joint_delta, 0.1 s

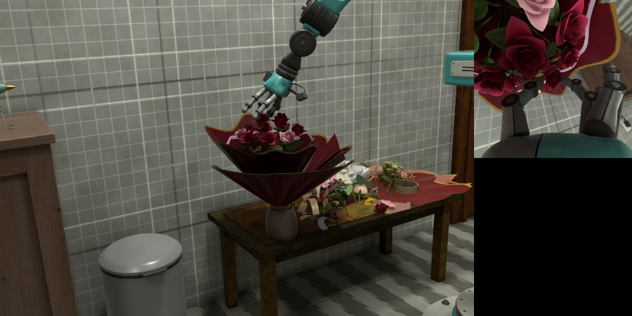R joints -58 70 75 2 5 -57, 394 588 384, 29 41 -86, -46 85 25, 26, tips 0 -22 121, 19 73 118, 0 18 123, -19 72 118. Camera -714 1235 604, 86 -43 -25, -46 -89 -6

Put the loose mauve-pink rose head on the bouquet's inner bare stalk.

R500502499500499500484t500504499i500500500m500493498r500500500
